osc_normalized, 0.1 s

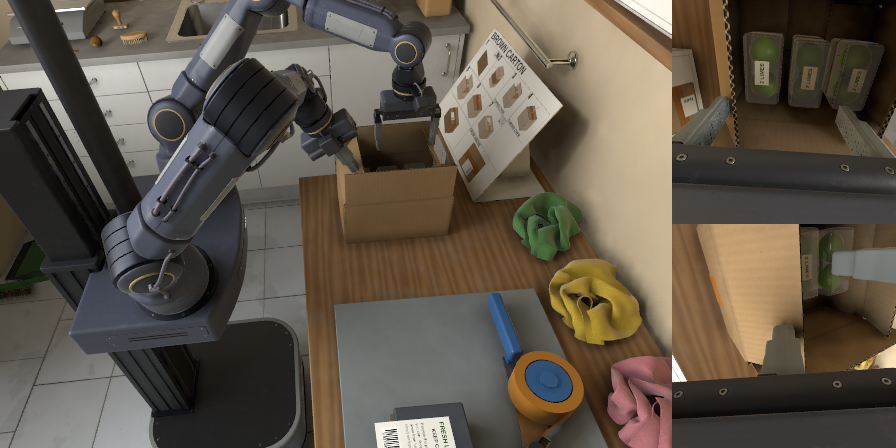R 437 59 1047, 50 -1 -87, 87 -1 50, 0. L 565 116 1055, 1 0 -100, -100 2 -1, 110. Base. Camera 351 -725 1657, 4 71 -71, 99 -10 -5

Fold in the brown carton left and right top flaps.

[0.031, -0.001, -0.052, 0.000, 0.000, 0.000, 1.00, -0.031, 0.001, -0.036, 0.000, 0.000, 0.000, -1.00, 0.000, 0.000, 0.000]
